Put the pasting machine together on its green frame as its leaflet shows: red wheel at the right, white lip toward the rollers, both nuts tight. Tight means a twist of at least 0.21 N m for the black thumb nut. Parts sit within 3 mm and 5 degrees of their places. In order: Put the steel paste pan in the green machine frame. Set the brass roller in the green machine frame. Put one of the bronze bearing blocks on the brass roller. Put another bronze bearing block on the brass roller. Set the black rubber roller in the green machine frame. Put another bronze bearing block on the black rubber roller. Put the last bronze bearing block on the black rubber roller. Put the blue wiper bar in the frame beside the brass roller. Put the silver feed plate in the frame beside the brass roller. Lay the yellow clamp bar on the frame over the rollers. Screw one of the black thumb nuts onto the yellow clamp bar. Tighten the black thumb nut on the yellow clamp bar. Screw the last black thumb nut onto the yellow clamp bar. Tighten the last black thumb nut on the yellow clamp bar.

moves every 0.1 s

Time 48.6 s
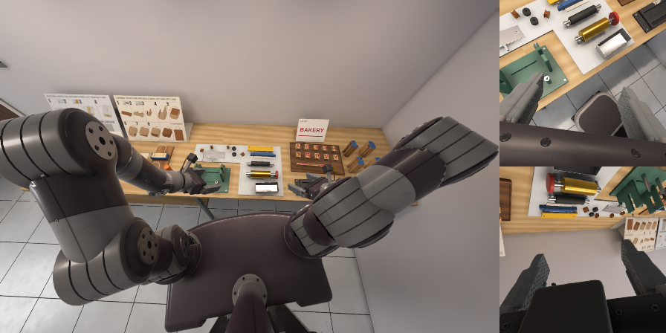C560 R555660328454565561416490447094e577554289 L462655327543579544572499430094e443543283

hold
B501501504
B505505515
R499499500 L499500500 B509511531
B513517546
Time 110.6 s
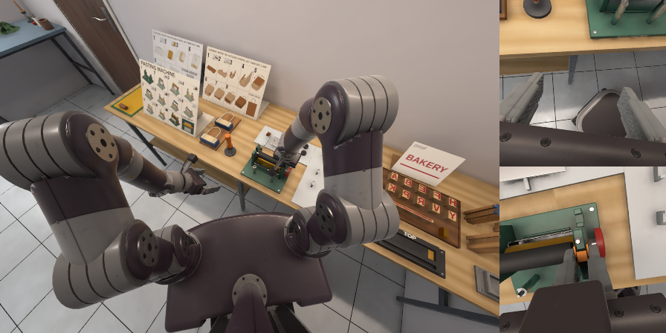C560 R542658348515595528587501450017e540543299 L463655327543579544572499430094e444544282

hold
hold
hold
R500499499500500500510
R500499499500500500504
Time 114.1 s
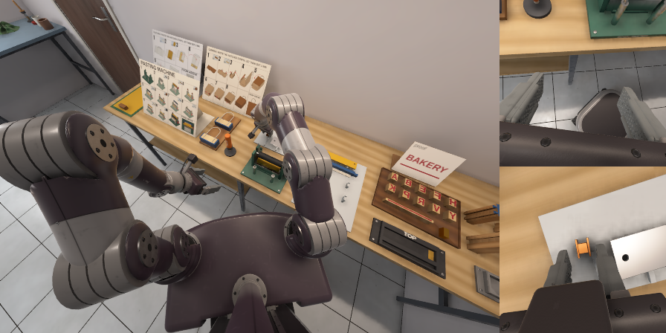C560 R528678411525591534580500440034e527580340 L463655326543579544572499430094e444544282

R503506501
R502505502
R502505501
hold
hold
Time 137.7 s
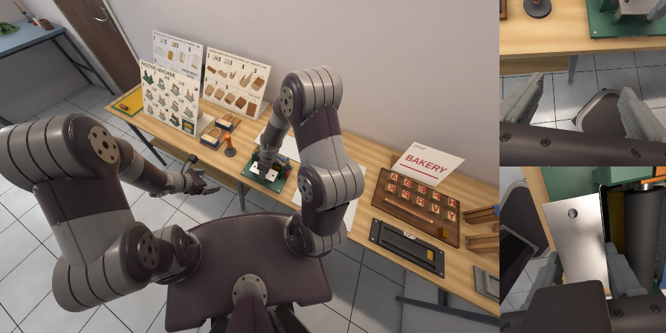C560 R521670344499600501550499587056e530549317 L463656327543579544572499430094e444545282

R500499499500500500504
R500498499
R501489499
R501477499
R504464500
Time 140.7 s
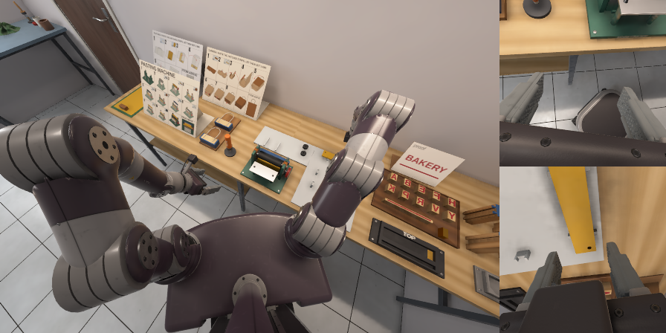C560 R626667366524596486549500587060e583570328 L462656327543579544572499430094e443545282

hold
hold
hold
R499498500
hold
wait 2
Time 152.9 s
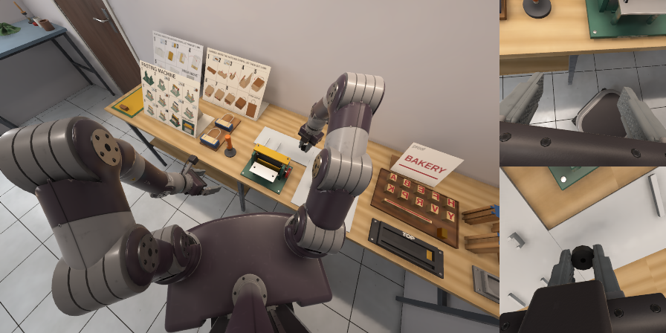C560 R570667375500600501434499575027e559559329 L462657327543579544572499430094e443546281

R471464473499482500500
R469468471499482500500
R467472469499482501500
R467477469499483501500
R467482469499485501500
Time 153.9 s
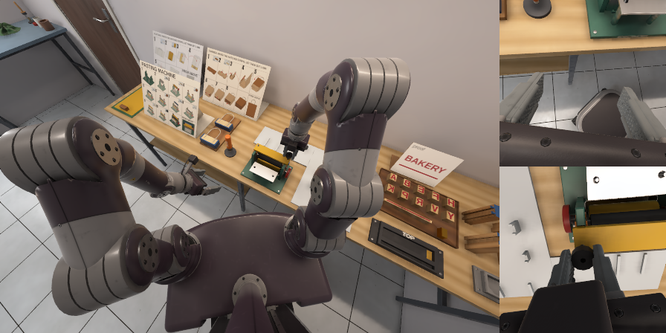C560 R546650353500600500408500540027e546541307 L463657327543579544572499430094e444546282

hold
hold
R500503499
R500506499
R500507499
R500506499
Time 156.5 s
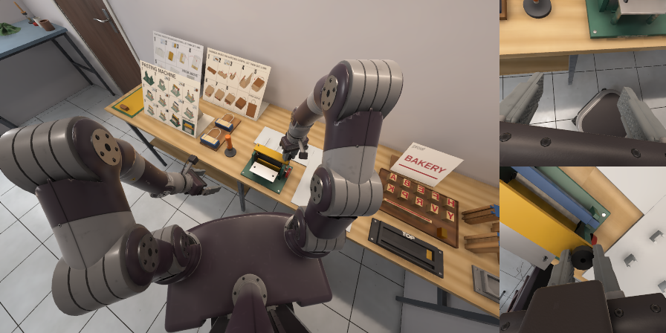C560 R546653353500600501597500523027e546542310 L463657327543579544572499430094e444546282

R500502500499555500500
R500502500500554499500
R500501500500554499500
R501501500500555500500
R501501500500555500500
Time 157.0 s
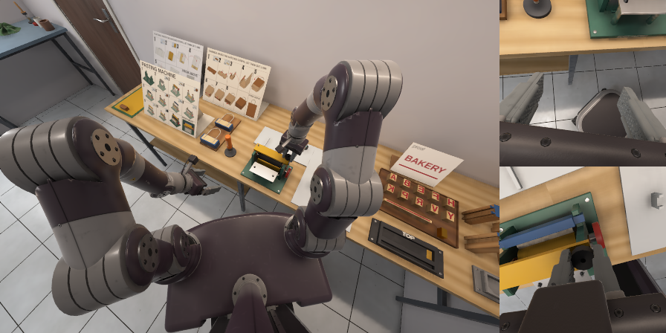C560 R546653353500600500573500432027e546542310 L463657327543579544572499430094e444546282

R501501500500555500500
R501501500500555500500
R501501500500555499500
R501501499500554499500
R501501499500554500500
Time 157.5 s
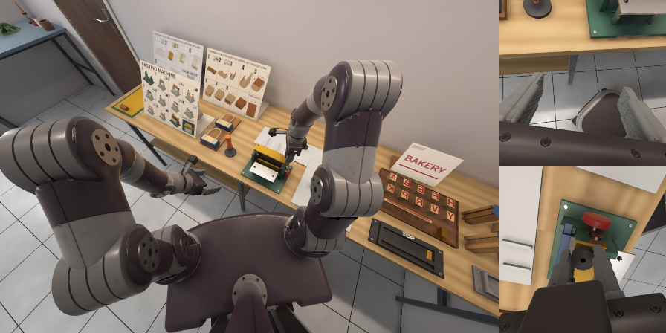C560 R546654353500600501485501401027e546542309 L463657327543579544572499430094e444546282

R501501499500555500500
R501501499500555499500
R501501499499555499500
R501501499499554500500
R501501499500551500500
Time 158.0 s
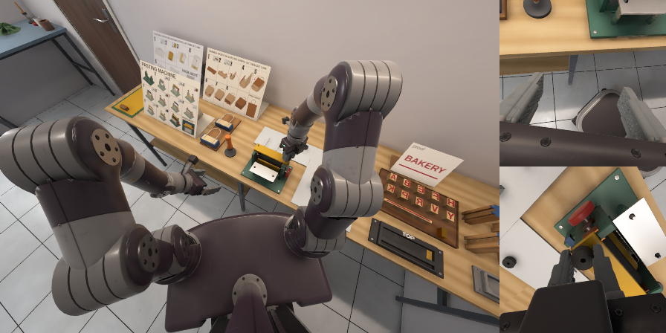C560 R546654353500600500409500458027e546543309 L463657327543579544572499430094e444546282

R501501499500533499500e499499503
R501501499500513500500
R501501499500503500500
hold
hold
R501499499
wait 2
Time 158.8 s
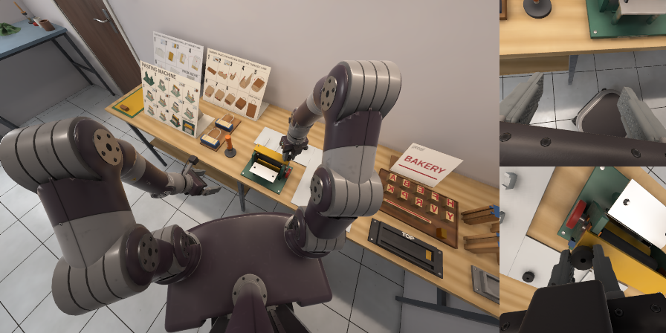C560 R546654353500600501403500477027e546543310 L463658327543579544572499430094e444546282

hold
R500499499
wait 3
R501499499500496500510
R501500499500477500509
R500501499500456500500
R500501499500445500500
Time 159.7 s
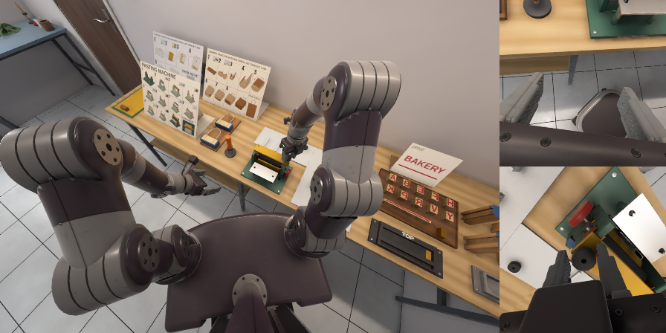C560 R546655353500600500415500447036e545543310 L462658327543579544572499430094e443546282

R500500499500444500500
R500499499500444500500
R500499499500443501500
R500499499500443501500
R500499499500443501500
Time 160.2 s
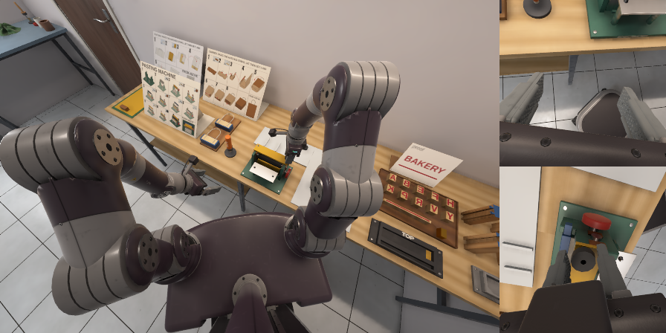C560 R546655353500600500502500400036e546543310 L463658327543579544572499430094e443546282

R500499499500443500500
R500499499500443500500
R500499499500444500500
R500499499500444501500
R500500499500443501500
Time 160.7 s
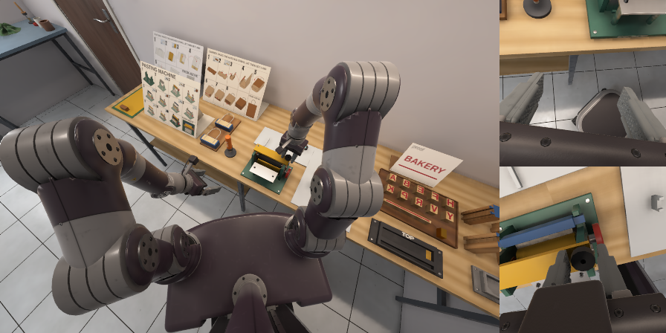C560 R546655353500600500587500450036e546543310 L463658327543579544572499430094e443546282

R500500499500443500500
R500499499500443500500
R500499499500443500500
R500499499500444500500
R500499499500443500500
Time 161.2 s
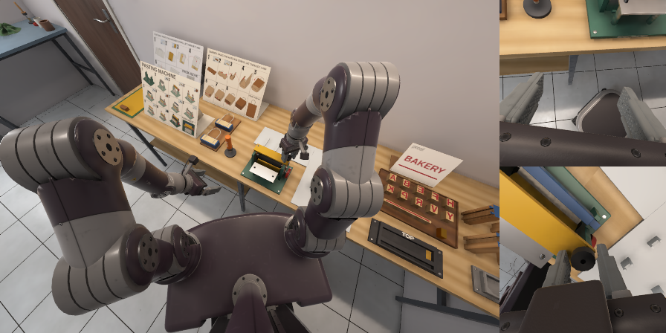C560 R546655353500600500592500540036e545543310 L463658327543579544572499430094e443546282

R500499499500443501500
R500500499500443501500
R500500499500443500500
R500499500500444500500
R500499500500444500500
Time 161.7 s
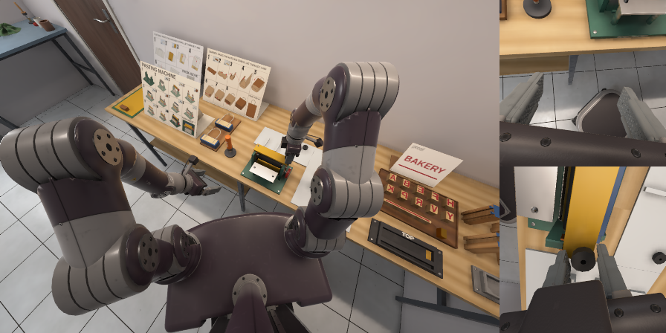C560 R545655353500600500502500600036e545543310 L462658327543579544572499430094e443546282

R501499499501443501500
R500499498501443501500
R500499499500443500500
R500499499500443500500
R500499499500447501500
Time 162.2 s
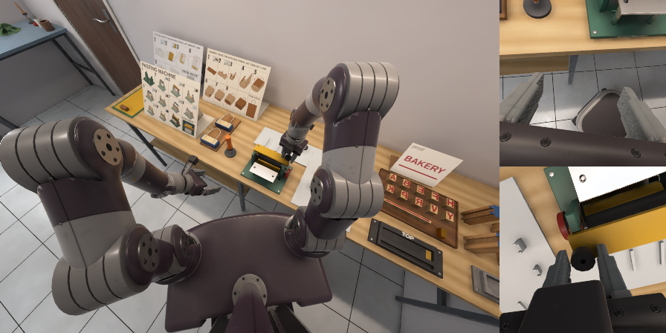C560 R545655353500600500421500561036e545543310 L462658327543579544572499430094e443546282

R500499499500466501500
hold
hold
hold
R500500499501508500464
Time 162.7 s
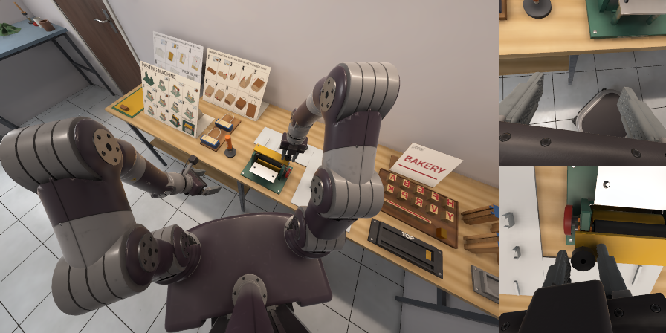C560 R545655353500600500403500525036e546543310 L463658327543579544572499430094e443546282

R500500499500518500500
R500499499500534499500
R500499499500547499500
R500499499500554499500
R500499499500555500500
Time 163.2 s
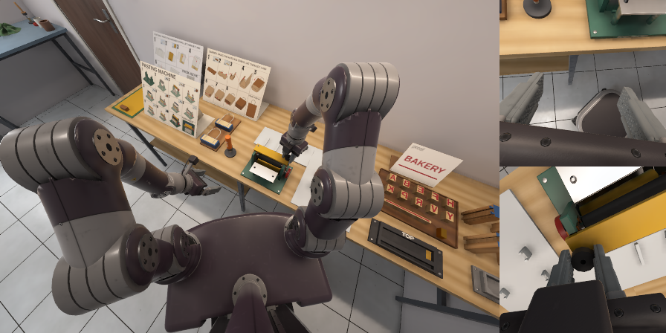C560 R545655353500600500438500579029e545543310 L462658327543579544572499430094e443546282

R500499499500555500500
R500499499500555499500
R500499499500556499500
R500499499500556500500
R500499499500555500500
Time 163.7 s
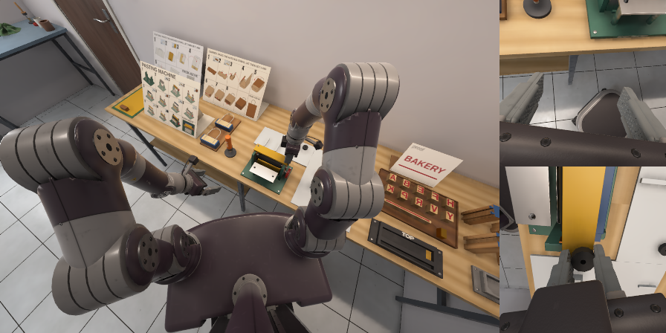C560 R545655353500600501534499594029e545543309 L463658327543579544572499430094e443546282

R500499499500555500500
R500499499500555500500
R500499499500556500500
R500499499500556500500
R500499499500556500500
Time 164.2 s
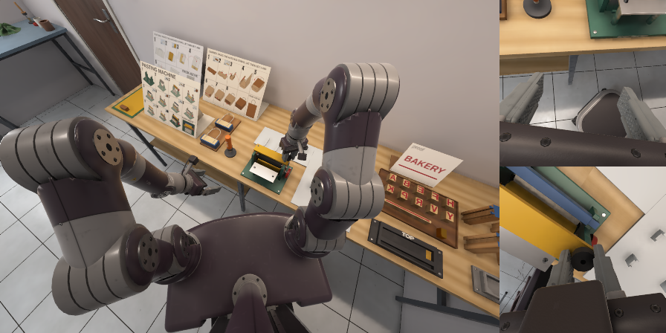C560 R545655353500600500598500521029e545544309 L463658327543579544572499430094e443546282

R500499499500555500500
R500499499500555500500
R500499499500555499500
R500499499500556499500
R500499499500556500500
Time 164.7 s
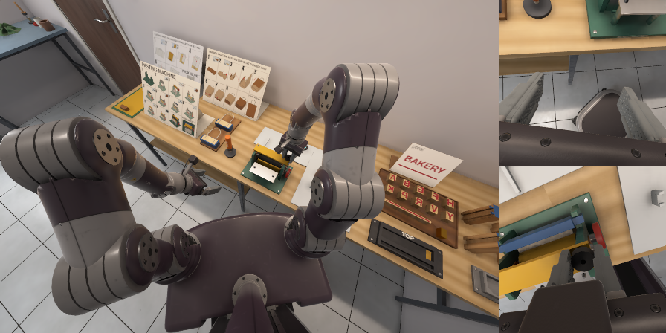C560 R545655353500600500570500429029e545544309 L463658327543579544572499430094e443546282

R500499499500555500500
R500499499500555500500
R500499499500555500500
R500498499500556499500
R500498499500556499500
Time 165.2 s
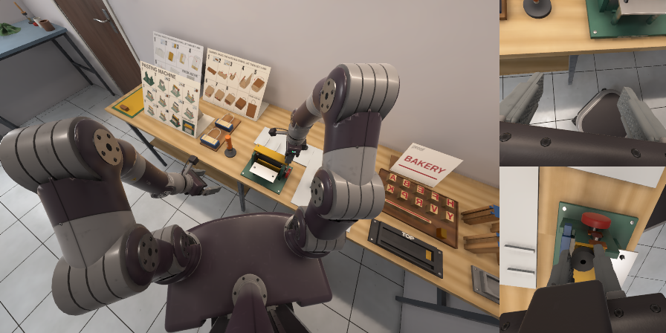C560 R545655353500600500477500403028e545544309 L463658327543579544572499430094e443546282

R500498499500555500500
R500499499500555500500
R500498499500556500500
R500498499500552500500
R500498499500533500500
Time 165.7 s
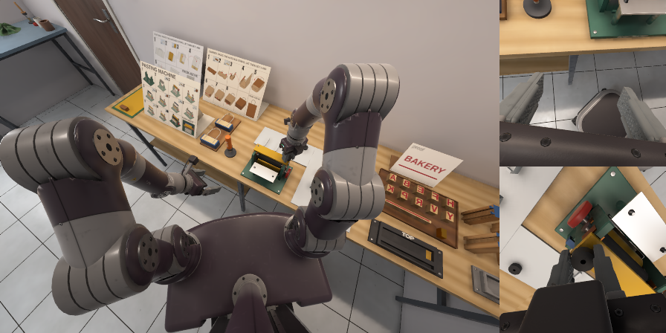C560 R545655353500600500406500466028e546544309 L463658327543579544572499430094e443546282

hold
R500498499500502500500
hold
hold
R500498499500477500510
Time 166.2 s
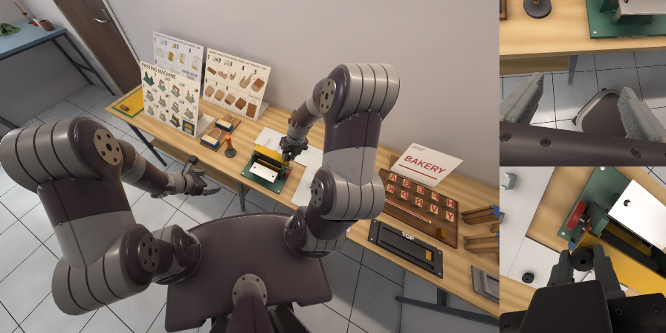C560 R545655353500600500403500474028e545544309 L462658327543579544572499430094e443546282

R500498499500454500508
R500499499500444500500
R500500499500443500500
R500500499500443501500
R500499499500443501500
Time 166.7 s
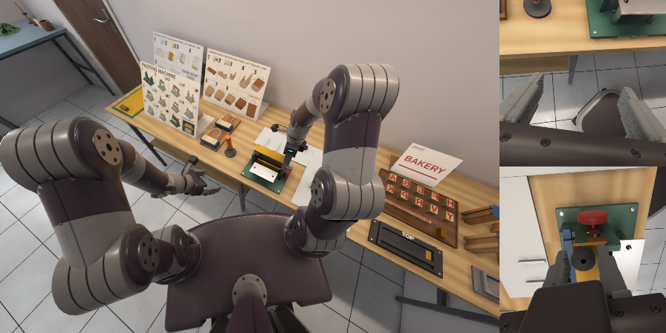C560 R545655353500600500471500404036e545544309 L463658327543579544572499430094e443546282

R501499499500443500500
R500499499500443500500e500498503
R500499499500443501500
R500499499500444501500
R500500499500444500500
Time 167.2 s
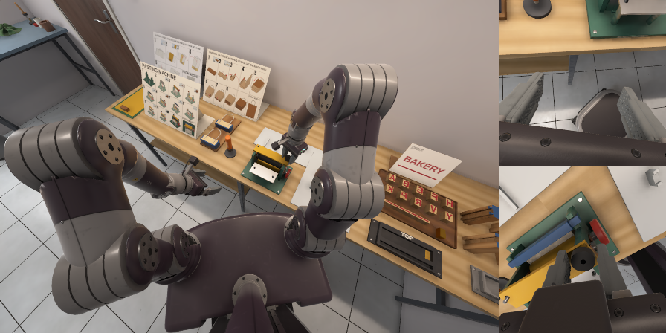C560 R546656353500600500567500426036e546544310 L463659327543579544572499430094e443547283

R500499499500443500500
R500499499500443500500
R500499499500443501500
R500499499500443501500
R500499499500443500500
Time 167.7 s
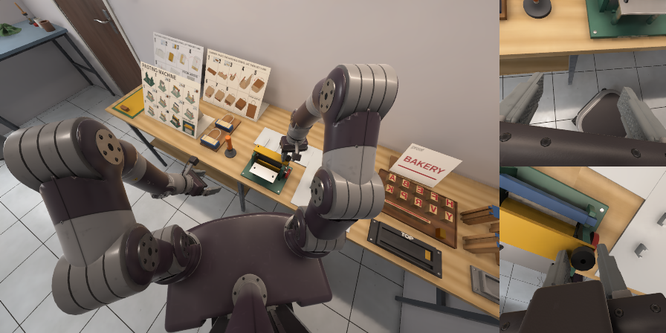C560 R545656353500600500599500510036e546544310 L463659327543579544572499430094e443547283

R500499499500443500500
R500499499500443500500
R501500499500444501500
R500500499500443501500
R500499499501444500500
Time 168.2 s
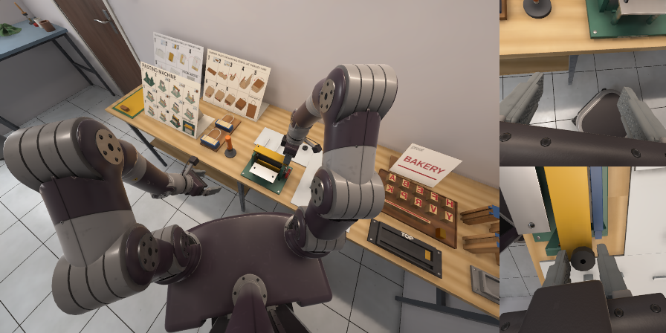C560 R545656353500600500532500595036e546544310 L462659327543579544572499430094e443547283

R500499499501443500500
R500499499500443500500
R500499500500443500500
R500499500500443501500
R500499499500443501500
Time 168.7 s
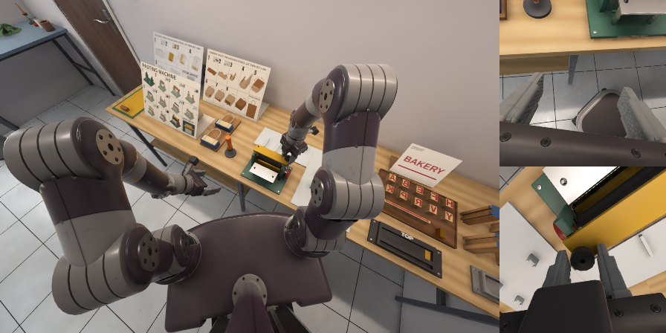C560 R546656353500600500435500576036e545544310 L463659327543579544572499430094e443547283

R500499499500444500500
R500499499501447500500
R500500499500466501500
hold
R500499499500498500500
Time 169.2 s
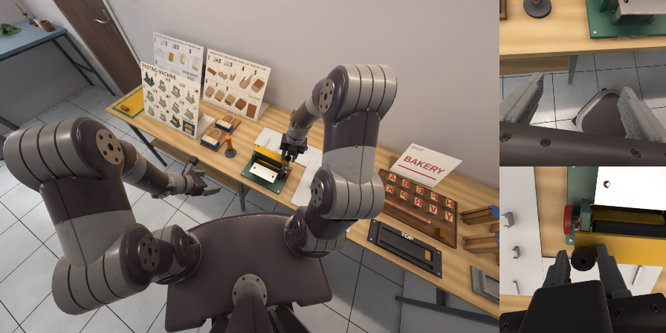C560 R546656353500600500403500525036e546544310 L462659327543579544572499430094e443547283

hold
hold
R500499499500508500464
R500499499500519500500
R500499499500534500500
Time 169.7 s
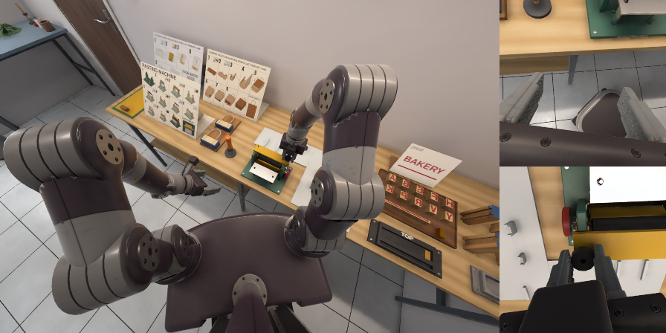C560 R545656353500600500409500542029e545544310 L463659327543579544572499430094e443547283

R500499499500547500500
R500500499500554499500
R500500499500555499500
R500499499500555499500
R500499499500556499500
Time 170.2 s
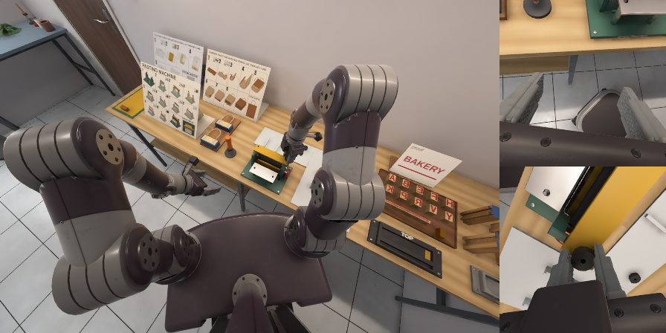C560 R545656353500600500474500596029e546544310 L462659327543579544572499430094e443547283

R500499499500556499500
R500499499500555500500
R500499499500555500500
R500499499500556500500
R500499499500556500500
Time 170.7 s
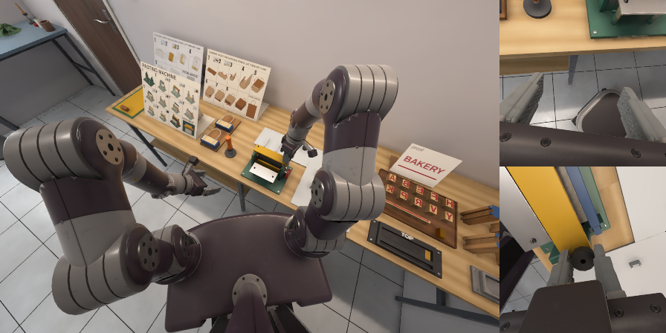C560 R545656353500600500575500566029e545544310 L463659327543579544572499430094e443547283

R500499499500555500500
R500499499500555500500
R500499499500555499500
R500499499500556499500
R500499499500556500500
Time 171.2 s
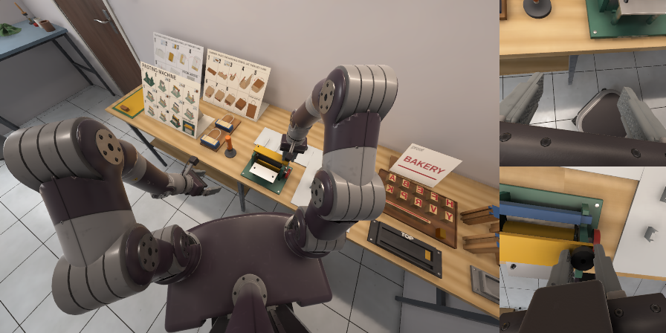C560 R545656353500600500598500481029e545544310 L462659327543579544572499430094e443547283

R500499499500555500500
R500499499500555500500
R500499499500555500500
R500499499500555500500
R500499499500556499500
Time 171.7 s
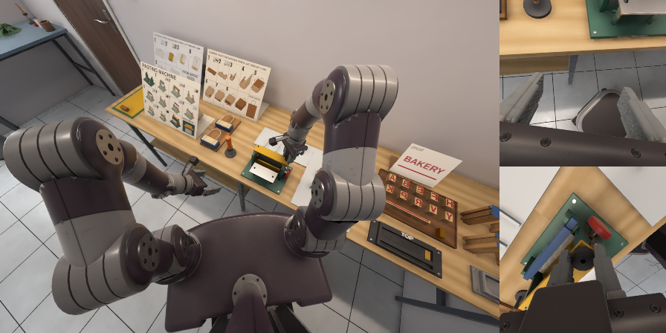C560 R545656353500600501527501404029e546544310 L463659327543579544572499430094e443547283

R501499499499556499500
R500499499500556500500
R500499499500555500500
R500499499500555500500
R500499499500556499500
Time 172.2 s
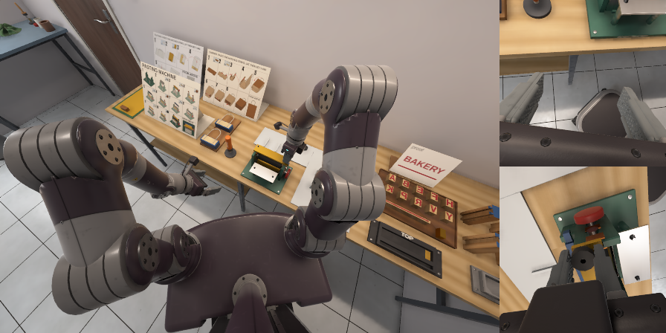C560 R545656353500600500441500419029e545544310 L462659327543579544572499430094e443547283

R500499499500556499500
R500499499500551500500
R500499499500533500500
R500499499500513500500
hold
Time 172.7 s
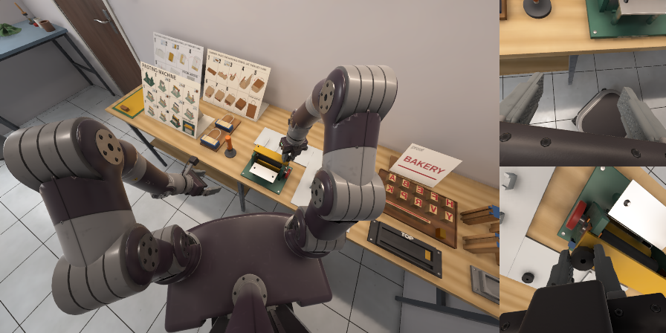C560 R545656353500600500403500477029e545544310 L462659327543579544572499430094e443547283

hold
R500499499500477500510
R500499499500454500507
R500499499500443500500
R500499499500443501500
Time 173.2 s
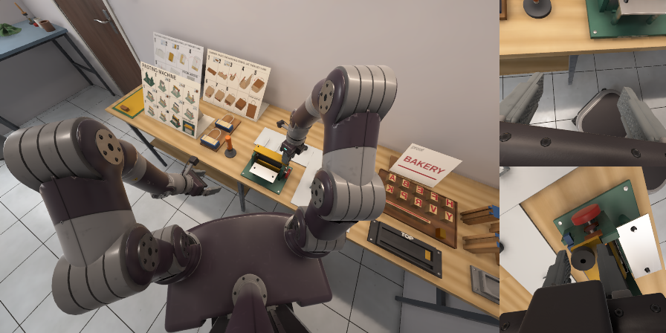C560 R545656353500600500435500424036e545544310 L463659327543579544572499430094e443547283

R501499499500443501500
R501499499500443501500
R500500499500443500500
R500500499500443500500
R500499499500444501500
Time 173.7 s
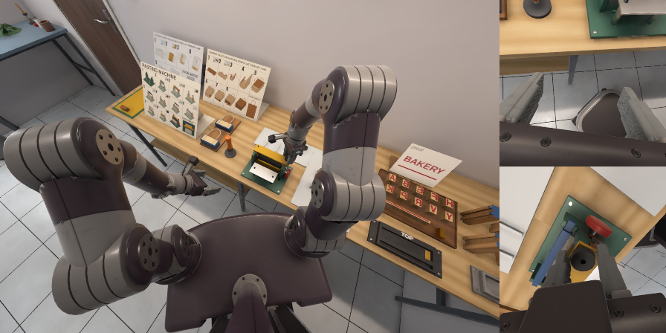C560 R546656353500600500533500406036e545545310 L463659327543579544572499430094e443547283

R500499499500444501500
R500499499500443500500
R500499499500443500500
R500499499500443501500
R500499500500443501500
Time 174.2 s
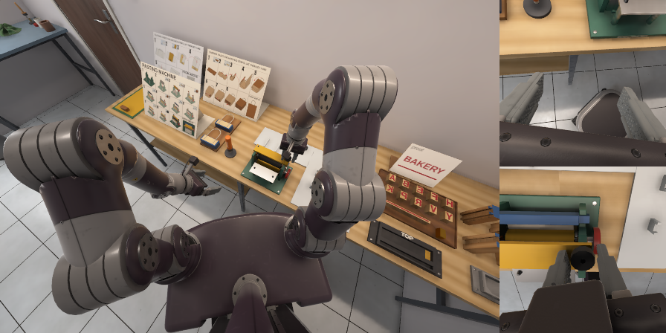C560 R546656353500600500598500480036e546544310 L463659327543579544572499430094e443547283

R500499500500443500500
R500499499500443500500
R500500499500444500500
R500500499500444501500
R500499499500443501500
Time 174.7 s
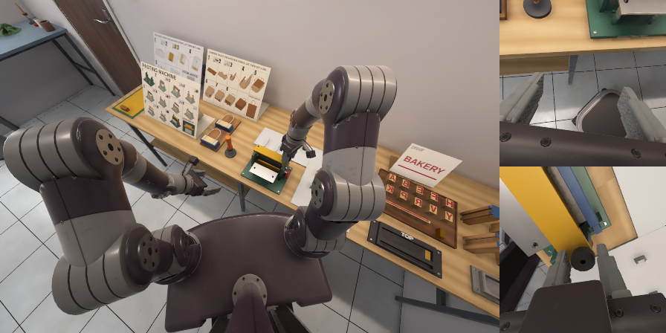C560 R546656353500600500568500574036e546545310 L463659327543579544572499430094e443547283

R500499499501443500500
R500499499501443500500
R500499499500444500500
R500499499500444500500
R500499499500443501500
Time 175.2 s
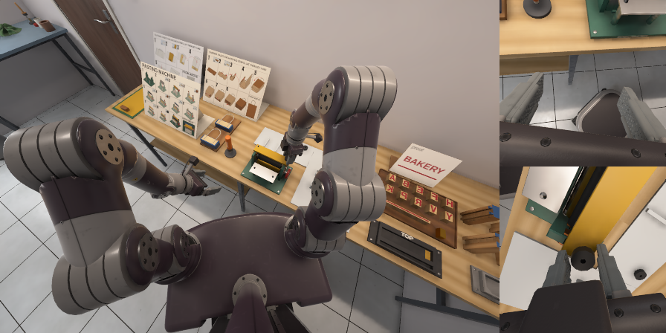C560 R545656353500600500471500596036e545545310 L463659327543579544572499430094e443547283

R500499499500443501500
R500499500500443500500
R500499499501443500500
R500499499501447501500
R501499499500466501500
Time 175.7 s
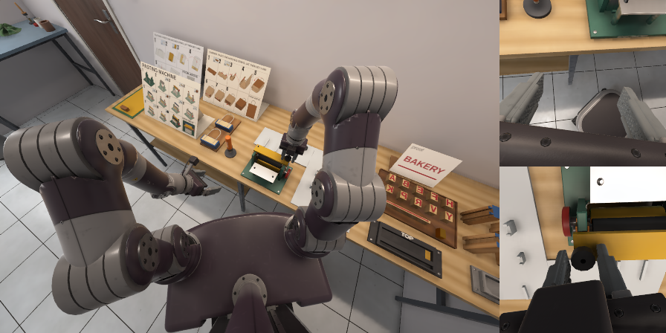C560 R546656353500600500404500529036e546544309 L463659327543579544572499430094e443547283

R500499499500487500500
hold
R500500499
R500500499500502500464
R500499499500508500500
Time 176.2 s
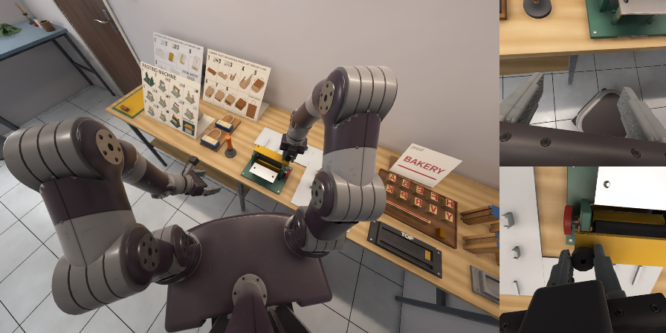C560 R545656353500600500404500526029e545545310 L463659327543579544572499430094e443547283

R500499499500518500500
R500499499500534500500
R500499499500547500500
R500499499500554499500
R500499499500555499500
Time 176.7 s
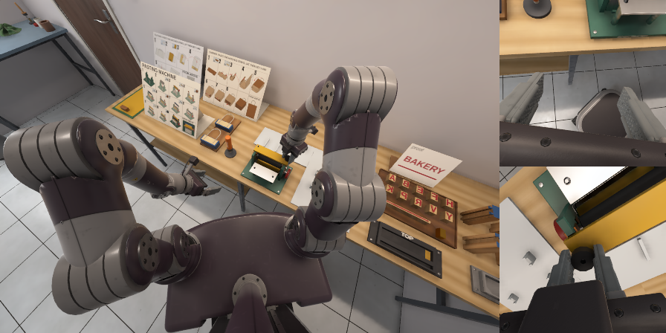C560 R545656353500600501446500584029e545545309 L463659327543579544572499430094e443547283

R500499499500555499500
R500499499500555500500
R500499499500556500500
R500499499500556500500
R500499499500555500500
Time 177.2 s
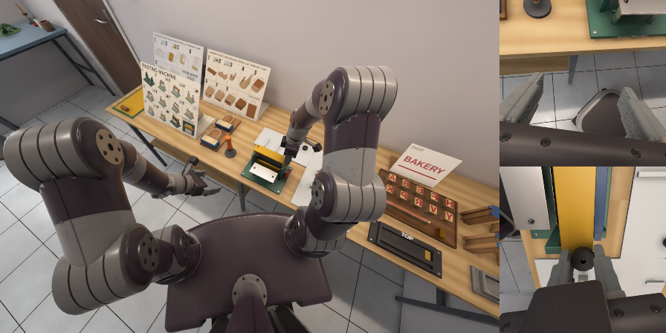C560 R545656353500600501543499590028e545545309 L463659327543579544572499430094e443547283

R500499499500555500500
R500499499500556500500
R500499499500556500500
R500499499499555500500
R500499499499555500500
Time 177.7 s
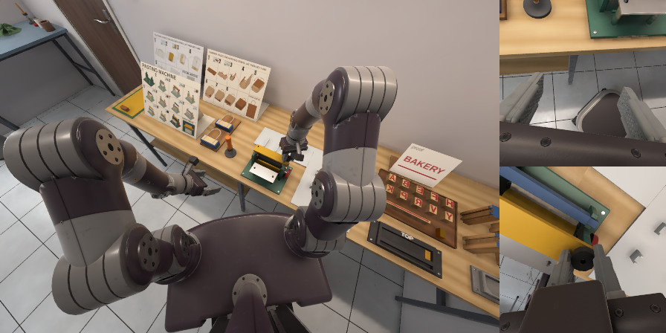C560 R545656353500600500599500512028e546545309 L463659327543579544572499430094e443547283

R500499499500556499500
R500499499500556499500
R500499499500555499500
R500499499500555500500
R500499499500555500500
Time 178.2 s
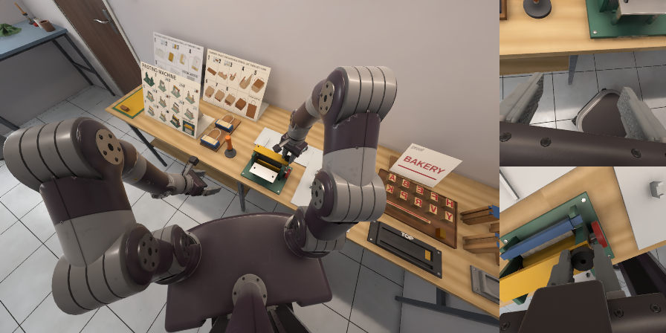C560 R545656353500600500563500422028e545545310 L463659327543579544572499430094e443547283

R500499499500556500500
R500498499500556499500
R500498499500555499500
R500498499500555500500
R500498499500556500500
